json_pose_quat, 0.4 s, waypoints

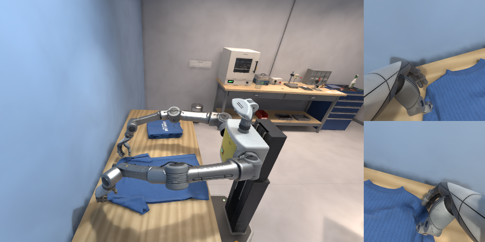R 834 -170 74, -25 32 -91, 94 -16 -32, 45, tips 14 20 134, 24 81 135, 7 81 135, -11 82 132. L 842 172 75, -25 -33 -91, -93 -18 31, 45, tips 14 -20 134, 25 -81 135, 7 -81 135, -11 -81 131. Base. Camera 518 813 963, -8 -86 -50, -100 6 7
{"right": {"position": [0.834, -0.170, 0.074], "rotation": [0.210, -0.761, -0.614, -0.003], "gripper": 0.045, "thumb": [0.014, 0.020, 0.134], "index": [0.024, 0.081, 0.135], "middle": [0.007, 0.081, 0.135], "ring": [-0.011, 0.082, 0.132]}, "left": {"position": [0.842, 0.172, 0.075], "rotation": [0.209, 0.767, -0.607, 0.005], "gripper": 0.045, "thumb": [0.014, -0.020, 0.134], "index": [0.025, -0.081, 0.135], "middle": [0.007, -0.081, 0.135], "ring": [-0.011, -0.081, 0.131]}, "base": [0.000, 0.000, 0.000]}

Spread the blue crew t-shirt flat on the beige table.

{"right": {"position": [0.752, -0.257, 0.177], "rotation": [0.142, -0.715, -0.684, -0.001], "thumb": [0.013, 0.020, 0.134], "index": [0.024, 0.082, 0.135], "middle": [0.007, 0.082, 0.135]}, "left": {"position": [0.751, 0.235, 0.178], "rotation": [0.138, 0.722, -0.678, 0.001], "thumb": [0.013, -0.020, 0.134], "index": [0.025, -0.082, 0.135]}}
